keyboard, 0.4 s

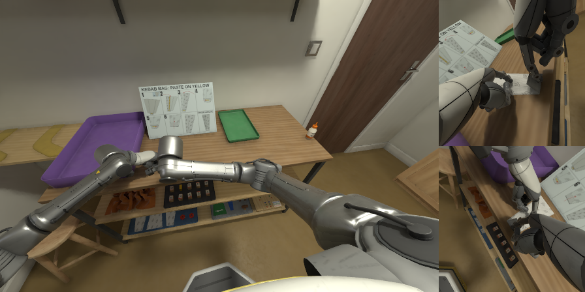R -192 564 352, 18 95 -24, -57 30 76, 0, tips 27 86 102, 31 118 131, 6 44 71, -11 41 63. L -310 597 440, 4 100 5, -61 6 -79, 0, tips 27 -84 102, 32 -119 131, 5 -43 69, -10 -41 64. Base. Head -14 44. Camera 603, 0 70 72, 100 0 0

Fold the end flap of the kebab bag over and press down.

R> d3 f19 s4 k1 L> r1
